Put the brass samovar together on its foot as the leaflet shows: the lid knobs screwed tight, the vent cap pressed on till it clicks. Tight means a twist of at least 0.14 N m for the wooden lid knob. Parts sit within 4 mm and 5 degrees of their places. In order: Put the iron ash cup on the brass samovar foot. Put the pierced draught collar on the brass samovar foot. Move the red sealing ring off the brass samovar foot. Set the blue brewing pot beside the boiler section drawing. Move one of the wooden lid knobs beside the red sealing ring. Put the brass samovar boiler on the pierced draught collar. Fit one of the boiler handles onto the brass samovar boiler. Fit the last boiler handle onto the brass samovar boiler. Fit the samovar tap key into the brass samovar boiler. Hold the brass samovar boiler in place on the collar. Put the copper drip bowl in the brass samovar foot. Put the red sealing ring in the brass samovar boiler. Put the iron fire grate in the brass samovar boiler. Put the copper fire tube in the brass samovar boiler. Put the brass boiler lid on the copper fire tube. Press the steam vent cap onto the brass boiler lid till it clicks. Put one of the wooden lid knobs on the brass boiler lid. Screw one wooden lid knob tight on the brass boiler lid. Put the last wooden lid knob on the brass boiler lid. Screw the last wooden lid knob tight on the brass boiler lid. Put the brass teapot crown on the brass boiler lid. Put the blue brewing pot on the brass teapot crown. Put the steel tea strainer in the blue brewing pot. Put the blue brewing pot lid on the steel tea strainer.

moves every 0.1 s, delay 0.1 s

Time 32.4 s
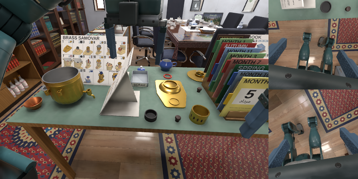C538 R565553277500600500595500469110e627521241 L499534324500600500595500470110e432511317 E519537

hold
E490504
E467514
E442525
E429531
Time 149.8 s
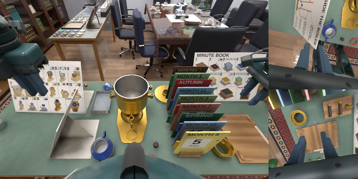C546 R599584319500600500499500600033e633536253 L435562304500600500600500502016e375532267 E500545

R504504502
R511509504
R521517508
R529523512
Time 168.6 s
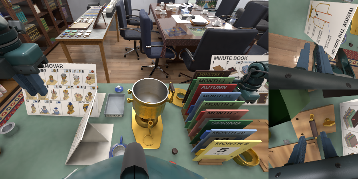C546 R618624343500600500500500600032e625545273 L435562304500600500600500502016e375532267 E500545

R500504500
R500509501
R501517501
R501523501e496506505
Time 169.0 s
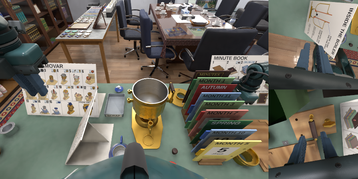C546 R618627343500600500500500600032e625546273 L435562304500600500600500502016e375532267 E500545

R501524501e495505506
R500521501501500500500
R500516500
R500511500
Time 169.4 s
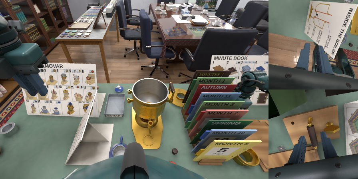C546 R618637343500600500500500600032e623550276 L435562304500600500600500502016e375532267 E500545

R500505500
hold
hold
hold
R500500500500500500468
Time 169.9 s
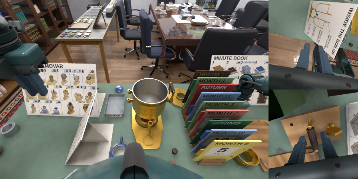C546 R618639343500600500500500600032e623550276 L435562304500600500600500502016e375532267 E500545

hold
hold
hold
hold
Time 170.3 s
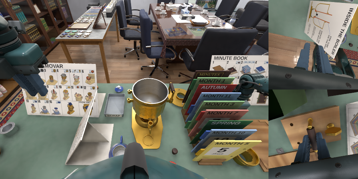C546 R618639343500600500500500600015e623550276 L435562304500600500600500502016e375532267 E500545

hold
R500499500
R500494500
R500486500
R500477500
R500471500
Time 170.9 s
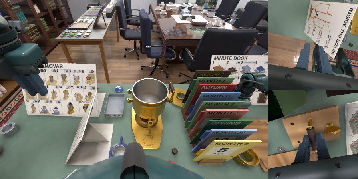C546 R618636343500600500500500600015e623549275 L435562304500600500600500502016e375532267 E500545

R500474500
R500481500
R500491500
R500497500
